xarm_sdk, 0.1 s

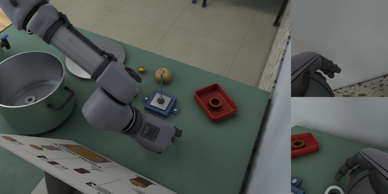R 388 -427 26, 8 45 -89, 95 -30 -7, 35, tips 15 11 124, 23 78 126, 5 43 74, -11 40 66, -27 38 59. L 637 -18 204, 0 0 -100, -100 0 0, 96, tips 15 12 123, 26 -105 124, 5 -106 125, -16 -106 122, -40 -102 103. Base. Camera 411 -810 644, -11 62 -78, 99 15 -2
right.set_servo_cartesian([388.5, -427.1, 26.1, -175.6, -26.9, 70.7])
right.set_gripper_position(306)
right.move_thumb(15.0, 11.2, 124.4)
right.move_index(23.3, 78.2, 125.8)
right.move_middle(5.0, 43.4, 74.2)
right.move_ring(-11.3, 39.7, 66.0)
right.move_little(-27.0, 37.5, 59.2)
left.set_servo_cartesian([637.0, -18.2, 203.8, -180.0, 0.0, -90.0])
left.set_gripper_position(850)
left.move_thumb(15.0, 12.0, 123.1)
left.move_index(25.9, -105.4, 124.4)
left.move_middle(5.0, -106.2, 125.3)
left.move_ring(-16.1, -106.3, 121.7)
left.move_little(-39.7, -102.0, 103.2)
base.move(0.0, 0.0, 0.0)

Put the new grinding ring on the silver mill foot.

right.set_servo_cartesian([388.4, -427.1, 17.1, -175.6, -26.8, 70.7])
right.set_gripper_position(262)
right.move_thumb(15.0, 14.2, 124.4)
right.move_index(23.3, 73.2, 125.8)
right.move_middle(5.0, 43.5, 74.3)
right.move_ring(-11.3, 39.7, 66.1)
right.move_little(-27.5, 37.3, 58.5)
left.set_servo_cartesian([636.9, -18.1, 203.9, -180.0, 0.0, -90.0])
base.move(0.0, 0.1, 0.0)
